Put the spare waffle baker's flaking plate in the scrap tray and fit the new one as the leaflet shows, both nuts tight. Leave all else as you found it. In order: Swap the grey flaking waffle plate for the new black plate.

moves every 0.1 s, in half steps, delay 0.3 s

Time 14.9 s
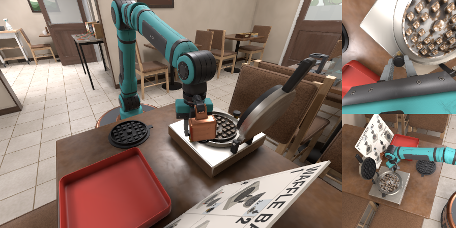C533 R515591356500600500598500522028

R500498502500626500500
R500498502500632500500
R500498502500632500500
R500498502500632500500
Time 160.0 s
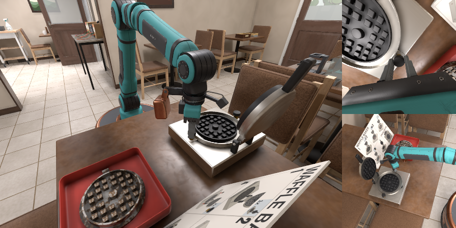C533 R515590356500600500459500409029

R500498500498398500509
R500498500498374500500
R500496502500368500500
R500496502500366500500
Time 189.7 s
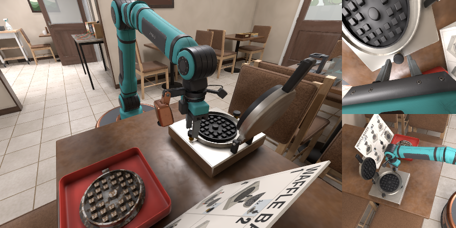C533 R515585357500600500536500407043

R462440561498398500500
R459438566494392500500
R456440567485392500500
R457442565465398501500
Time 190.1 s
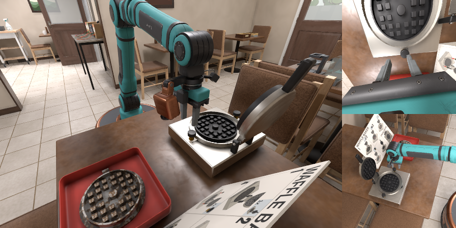C533 R511577363500600500573500432043

R458446561447406497500
R461450558430416492500
R465454555422426489538
R468456552417434487500
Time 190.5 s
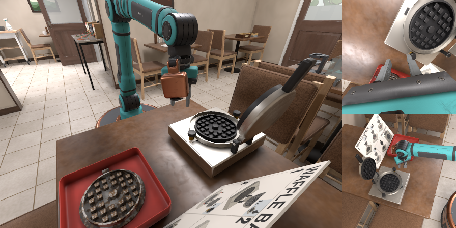C533 R504567374504599483599494489043

R473456551419438486500
R477462544431448487500
R483470535449462489500
R489482520469478492500
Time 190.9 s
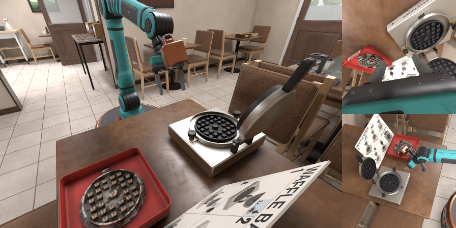C533 R498560383525581446593494535081

hold
R497496503
hold
hold
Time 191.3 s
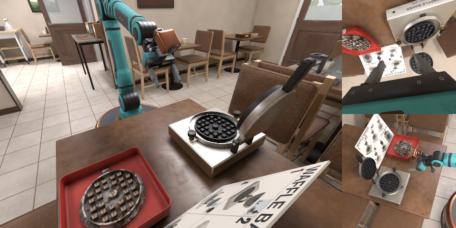C533 R496556388539565435586500552081

hold
hold
hold
hold
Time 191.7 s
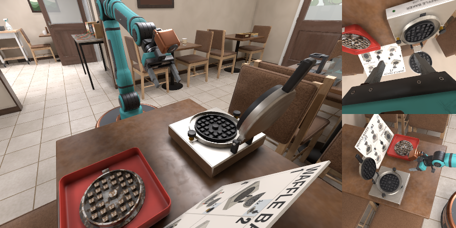C533 R496556388540565435586500552081

hold
hold
hold
hold
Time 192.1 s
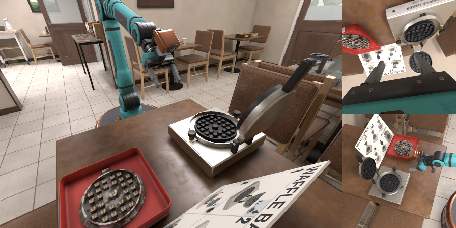C533 R496556388540565435586500552081

done
